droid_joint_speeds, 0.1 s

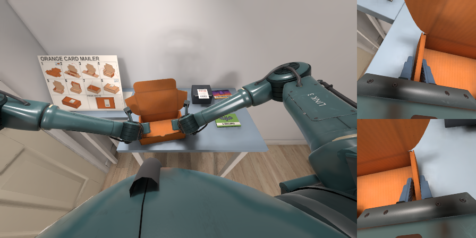R joints 87 28 -122 110 -153 66 -72, 501 -108 26, 66 0 -75, 1 -100 1, 18. L joints 91 24 -128 107 -149 61 -67, 508 99 21, 65 -1 -76, -1 -100 0, 20. Torso joints 440. Base. Head -11 49. Camera 105 -15 515, 65 -13 -75, -20 -98 0

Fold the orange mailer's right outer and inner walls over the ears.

[0.01, 0.03, 0.01, 0.02, 0.02, -0.02, -0.03, 0.84, 0.00, 0.00, 0.00, 0.00, 0.00, 0.00, 0.00, 0.82, 0.002, 0.000, 0.000, 0.00, 0.00, 0.00]
